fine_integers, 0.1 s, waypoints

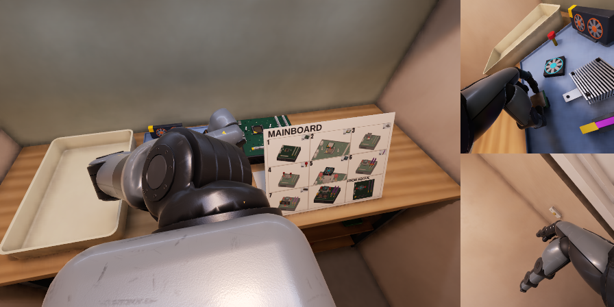R 513 -296 504, 79 61 -4, 61 -79 8, 96, tips 17 -13 122, 29 106 123, 6 107 125, -18 107 121. L 41 605 30, 1 0 -100, 100 10 1, 16, tips 17 -23 108, 26 -67 108, 6 -44 68, -13 -41 60. Head 79 49. Camera 65 77 677, 13 64 -75, 98 -19 0
51302,-29567,50407,-18856,-7260,-18535,9600,1684,-1268,12194,2905,10595,12350,560,10699,12462,-1797,10678,12109,4055,60460,2974,21099,23227,117,1593,1736,-2294,10795,2581,-6705,10838,560,-4370,6825,-1326,-4050,6034,13767,8554

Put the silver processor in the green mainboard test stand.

51346,-29525,50412,-18927,-7176,-18595,9600,1682,-1266,12195,2905,10594,12351,560,10697,12462,-1797,10676,12109,4143,60445,4264,21098,23225,109,93,1836,-2694,10695,2582,-6303,10718,560,-4370,6525,-1323,-4051,5914,13738,8556
